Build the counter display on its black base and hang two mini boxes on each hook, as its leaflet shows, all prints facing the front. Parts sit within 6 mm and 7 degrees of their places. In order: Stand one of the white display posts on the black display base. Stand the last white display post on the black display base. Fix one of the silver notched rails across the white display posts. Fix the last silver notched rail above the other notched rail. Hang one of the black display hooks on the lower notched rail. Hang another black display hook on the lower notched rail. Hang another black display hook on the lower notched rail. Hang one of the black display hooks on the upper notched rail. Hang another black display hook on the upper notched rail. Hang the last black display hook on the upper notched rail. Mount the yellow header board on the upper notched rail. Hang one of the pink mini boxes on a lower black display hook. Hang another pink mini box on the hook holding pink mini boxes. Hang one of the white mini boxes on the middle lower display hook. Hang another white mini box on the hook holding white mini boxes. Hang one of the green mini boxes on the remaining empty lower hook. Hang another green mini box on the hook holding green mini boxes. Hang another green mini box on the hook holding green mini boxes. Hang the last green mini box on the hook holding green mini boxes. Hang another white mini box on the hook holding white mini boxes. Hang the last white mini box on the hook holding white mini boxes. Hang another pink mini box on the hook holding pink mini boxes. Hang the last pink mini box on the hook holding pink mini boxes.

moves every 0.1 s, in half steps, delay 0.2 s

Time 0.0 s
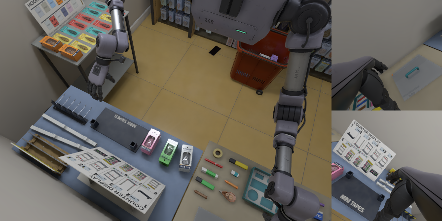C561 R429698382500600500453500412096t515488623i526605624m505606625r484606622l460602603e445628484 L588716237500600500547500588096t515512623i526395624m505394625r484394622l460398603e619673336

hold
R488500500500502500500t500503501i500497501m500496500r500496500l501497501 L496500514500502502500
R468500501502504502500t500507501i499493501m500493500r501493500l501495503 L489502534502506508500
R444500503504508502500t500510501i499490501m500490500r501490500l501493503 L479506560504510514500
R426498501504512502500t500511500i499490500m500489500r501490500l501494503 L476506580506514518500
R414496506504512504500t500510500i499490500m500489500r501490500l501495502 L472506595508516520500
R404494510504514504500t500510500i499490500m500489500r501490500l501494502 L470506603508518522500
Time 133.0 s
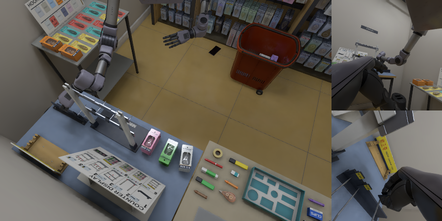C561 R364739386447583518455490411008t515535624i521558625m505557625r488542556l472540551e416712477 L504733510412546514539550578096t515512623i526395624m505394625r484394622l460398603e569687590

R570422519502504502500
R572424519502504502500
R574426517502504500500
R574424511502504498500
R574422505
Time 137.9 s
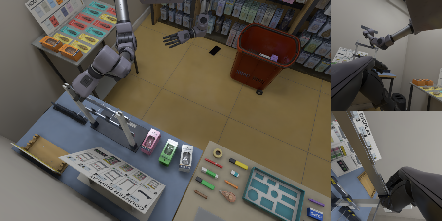C561 R411682363447583517457491410011t514533624i522560625m505559626r488543556l472540551e450684445 L504733510412546514538550578096t515512623i526395624m505394625r484394622l460398603e569687590

Rt501494500r500499505l500499504
Rm500503500r500499505l500499505
R500492500r500499505l500499504
R502472504r500499504l500499504
R504458506t500501500r500499504
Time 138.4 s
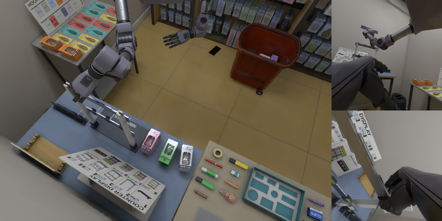C561 R411682363447583517457491410023t515527624i522565625m505565625r488542561l473539555e450684445 L504733510412546514538550578096t515512623i526395624m505394625r484394622l460398603e569687590

R504458508t500502500
R508464514
R514474526
R521484536m500499500
R521494538500500500500t500503500i500499500m500498499
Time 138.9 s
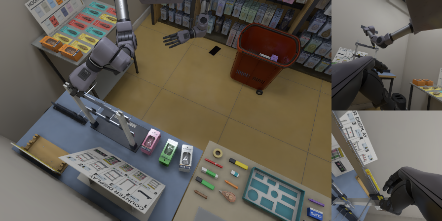C561 R412672365447583517457491410023t515528624i522565625m505566625r489540566l473538559e451680443 L504733510412546514538550578096t515512623i526395624m505394625r484394622l460398603e569687590

R515502536498502498500t500499500i500500501m500499500
R509510540496502496500t500502500i500499500m500499500
R499520544494502492500t500499500i500501500m500501500
R487538550494504490500
R473554553494506488500i500501500
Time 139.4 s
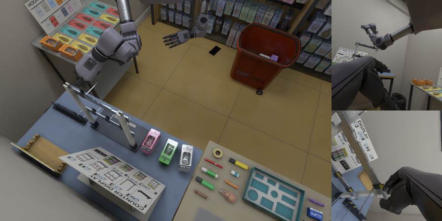C561 R416671375448584515456490411021t515529624i522565626m505564625r489540566l473538559e456686448 L504733510412546514539550578096t515512623i526395624m505394625r484394622l460398603e569687590

R461570553494506488500
R453580547494504488500
R449586535492502490500
R446586519492502490500
R444586507494500490500
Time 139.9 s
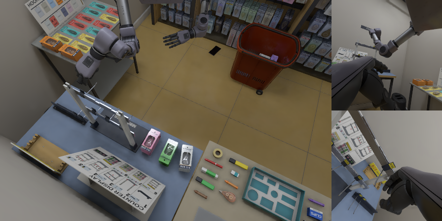C561 R409688389458590511452489413022t515529624i522565625m505565625r489540566l473538559e449702460 L504733510412546514539550578096t515512623i526395624m505394625r484394622l460398603e569687590

R440586495494498488500
R438582487494498488500
R436580479494498488500
R435578473492498486500
R433576471490496484500
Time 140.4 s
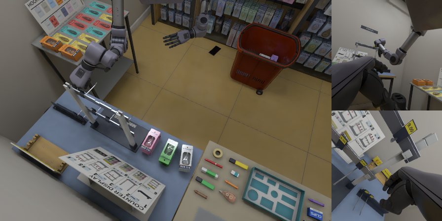C561 R393711390468594505451488414022t515529624i522565625m505565625r489540566l473538559e429713475 L504733510412546514539550578096t515512623i526395624m505394625r484394622l460398603e569687590

R433578471490496484500
R435578473490496484500
R444576475488494482500
R456566481488494482500
R474548490492496486500
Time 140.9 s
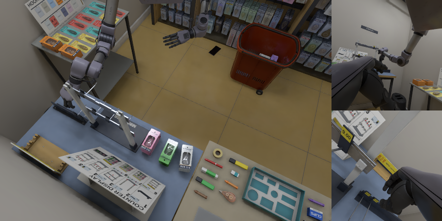C561 R376733382481598498452489413022t515529624i522565625m505565625r489540566l473538559e410712481 L504733510412546514538550578096t515512623i526395624m505394625r484394622l460398603e569687590

R488532496494498492500
R494518496496498496500
R498508498
hold
R500502500500500498500
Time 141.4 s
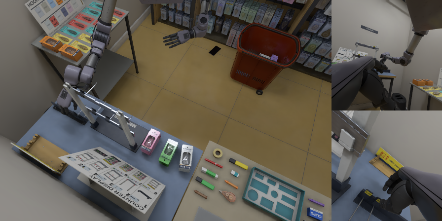C561 R370745379493599491454489412022t515529624i522565625m505565625r489540566l473538559e404710484 L504733510412546514538550578096t515512623i526395624m505394625r484394622l460398603e569687590

hold
hold
hold
R500512498500502502500
R498526498500504502500
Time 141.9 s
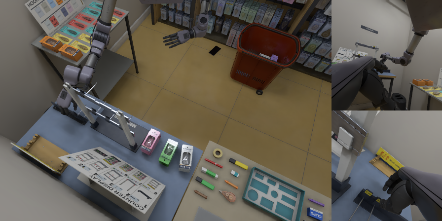C561 R369745379493599491454489412022t515529624i522565625m505565625r489540566l473538559e403710484 L504733510412546514538550578096t515512623i526395624m505394625r484394622l460398603e569687590

R500538500
R500542502
R500540502
R500528500
R500514500
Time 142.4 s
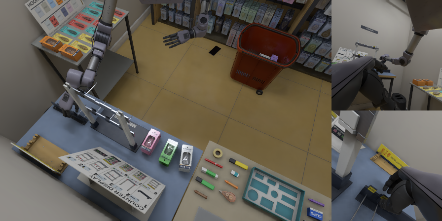C561 R369753379493599491452489413022t515529624i522565625m505565625r489540566l473538559e406711484 L504733510412546514538550578096t515512623i526395624m505394625r484394622l460398603e569687590

R500504500
hold
Ri500498500m500499500
Rt500504500i500495500m500496500
hold
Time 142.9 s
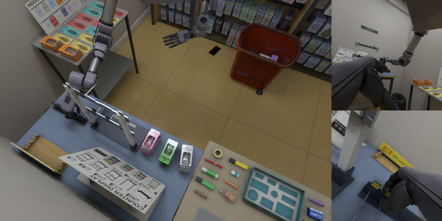C561 R369757379492599491452488413022t515529624i522565625m505565625r489540566l473538559e407711483 L504733510412546514538550578096t515512623i526395624m505394625r484394622l460398603e569687590

Ri499495500m500496500
Rt500503500i499495500m500496500
Ri499494500m500496501
Rt500503500i500500499m500495500
Rt500499500i500497499m500499499
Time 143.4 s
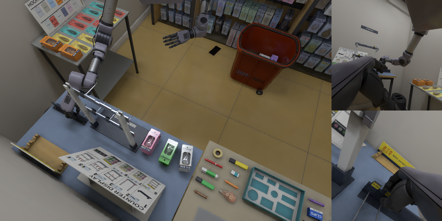C561 R369757379492599491452488413012t515533624i521559626m505560625r489540566l473538559e407711483 L504733510412546514538550578096t515512623i526395624m505394625r484394622l460398603e569687590

Rt501507498i499494498m500497498r500500499l500500499
Rt501514495i499489497m500493496r500500497l500500497
Rt502519493i499488495m500491495
Rt502517494i499488496r500500497
Rt502517494m500491496r500500497l500500498
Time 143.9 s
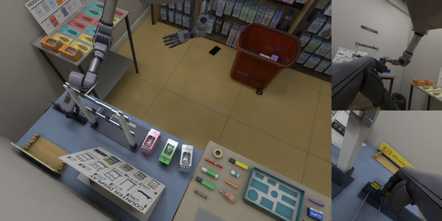C561 R369757379492599491452488413008t515535624i521558626m505558625r489540564l473538557e407711483 L504733510412546514538550578096t515512623i526395624m505394625r484394622l460398603e569687590

Ri499488496l500500498
Rr500500497l500500498
R500498502l500501498
R500486502r500501497l500501498
R500470500
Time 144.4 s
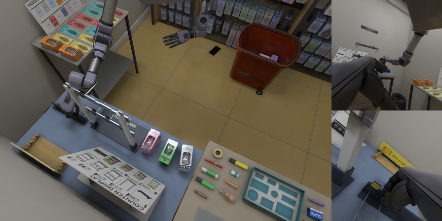C561 R369757379492599491452488413008t515535624i521557626m505558625r489541560l473538554e407711483 L504733510412546514538550578096t515512623i526395624m505394625r484394622l460398603e569687590

R500458502r500501498l500501498
R502450502
R506444504502502504500r500501499
R512438506504506506500
R526424512504506504500
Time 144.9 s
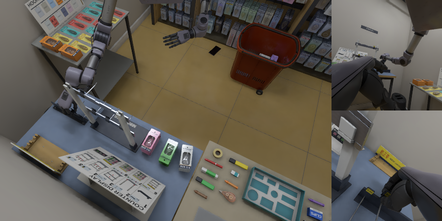C561 R369747380492599491452488413008t515535624i521557626m505558625r488542557l472539551e405711484 L504733510412546514538550578096t515512623i526395624m505394625r484394622l460398603e569687590

R538410517504506504500
R544406523504506506500
R552404523504506504500
R554406525502506502500
R554408523
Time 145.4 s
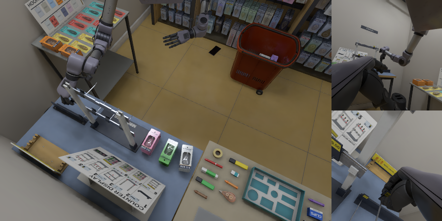C561 R378724384486599494448488416008t515535624i521557626m505558625r488542556l472540551e407711483 L504733510412546514538550578096t515512623i526395624m505394625r484394622l460398603e569687590

R556408523502502500500
R558408517502502500500
R560408509500502498500
R564410503498500496500
R568412491498498496500
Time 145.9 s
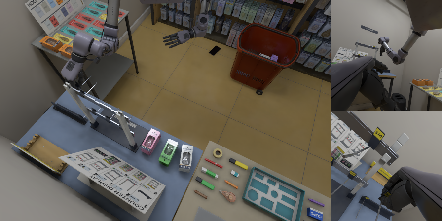C561 R393699390485599495445487417008t515535624i521557626m505558625r488542556l472540551e418710473 L504733510412546514538550578096t515512623i526395624m505394625r484394622l460398603e569687590

R572416481498498496500
R575424469498496494500
R577440459500496494500
R583456448500494494500
R583474440500494494500
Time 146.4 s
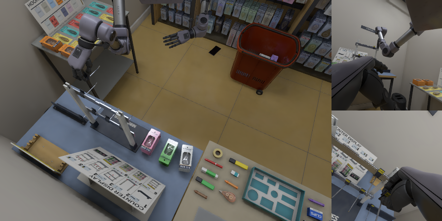C561 R413677385490599492446488417008t515535624i521557626m505558625r488542556l472540551e439699456 L504733510412546514538550578096t515512623i526395624m505394625r484394622l460398603e569687590

R577490435500496494500
R565500433498496496500
R541506439
R517508444498498498500
R495506450
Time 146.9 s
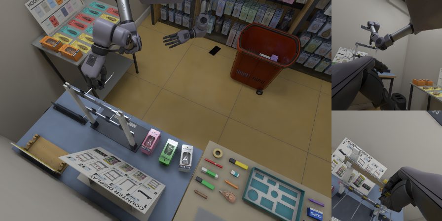C561 R433672369495599492449490414008t515535624i521557626m505558625r488542556l472540551e456686448 L504733510412546514538550578096t515512623i526395624m505394625r484394622l460398603e569687590

R479506454
R475506460
R479504470
R488502482
R494500490
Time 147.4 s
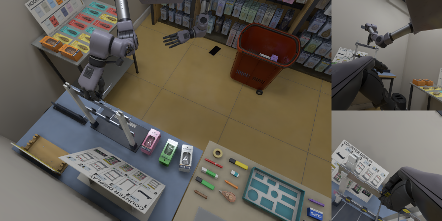C561 R431673356495600491450490414008t515535624i521557626m505558625r488542556l472540551e453680443 L504733510412546514538550578096t515512623i526395624m505394625r484394622l460398603e569687590

R496502494
hold
hold
hold
hold
R500500502496500502500
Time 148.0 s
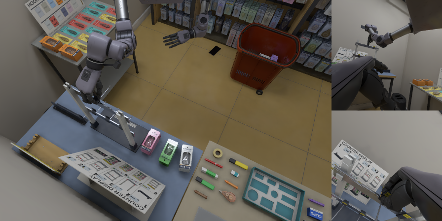C561 R429674354495599491450490414008t515535624i521557626m505558625r488542556l472540551e451679442 L504733510412546514538550578096t515512623i526395624m505394625r484394622l460398603e569687590

R502500506492500502500
R504502506492500502500
R502502504492500504500
R500504500
R498508498
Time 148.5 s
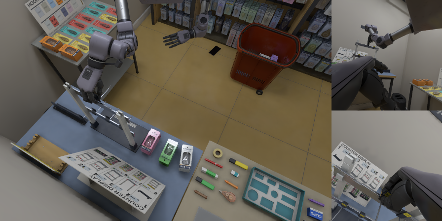C561 R429674355494599486450484415008t515535624i521557626m505558625r488542556l472540551e452681444 L504733510412546514539550578096t515512623i526395624m505394625r484394622l460398603e569687590

R496510496500500500500
R498512496
R500512498
R500510500
R500510500
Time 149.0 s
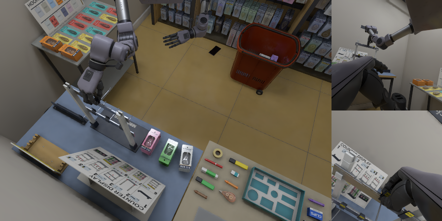C561 R429677354493598484450483415008t515535624i521557626m505558625r488542556l472540551e452683445 L504733510412546514538550578096t515512623i526395624m505394625r484394622l460398603e569687590

R500512500t503518494m500493497r500501499l500501499
R500512500
R500510500
R500510498
hold
